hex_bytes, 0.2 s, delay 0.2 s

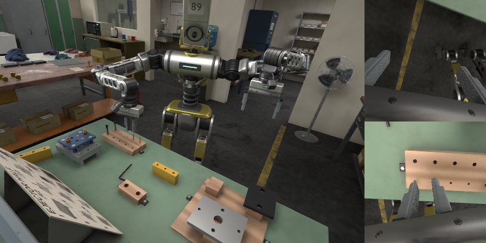R -200 473 769, 0 100 0, -96 0 29, 22. L 332 298 689, 0 100 0, -88 0 48, 110. Base. Camera 590, 4 47 88, 100 -9 0

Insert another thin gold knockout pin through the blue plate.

7D07C48427F97FB80BCBD800800800800800800000800800800
